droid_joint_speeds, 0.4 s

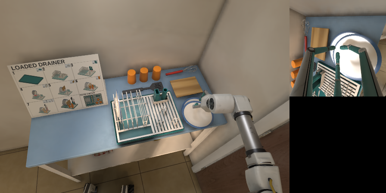R joints 108 86 -106 88 -94 57 9, 604 -562 72, 51 -6 -86, -85 9 -52, 18, tips 0 -16 199, 13 7 199, -13 8 199. Torso joints 305. Base. Camera 100 -231 899, 54 -2 -84, 4 -100 5

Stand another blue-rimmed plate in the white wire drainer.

[0.14, 1.01, -0.24, 0.88, -0.50, -0.70, 0.05, 0.90, 0.000, 0.000, 0.000, 0.000, 0.000, 0.000, 0.000, 0.000, 0.000, 0.003, 0.000, 0.000, 0.000]
